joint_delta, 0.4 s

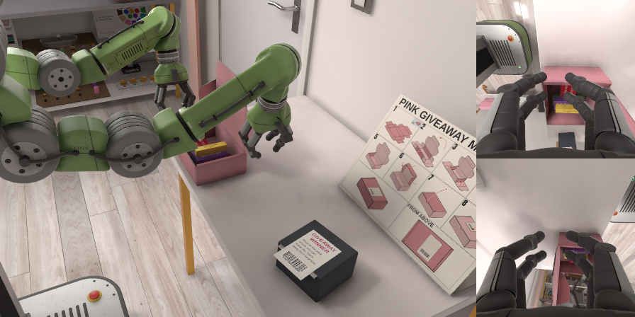R joints 3 13 50 54 146 141 -49, 604 -140 893, 12 33 -94, -99 2 -12, 32, tips 19 -24 147, 18 24 147, -18 24 147, -18 -24 147. L joints 8 -14 72 53 75 -146 -124, 496 189 837, 0 -26 -97, 100 -2 0, 28, tips 18 22 147, 18 -22 147, -18 -22 147, -18 22 147. Torso joints 644. Base. Camera 179 -847 1434, 37 73 -58, 90 -44 2

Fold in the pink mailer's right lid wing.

R502620417416573429411499t500500500i500500500m500500500r500500500 L501496503502502499501501t500500500i500500500m500500500r500500500 B500500500
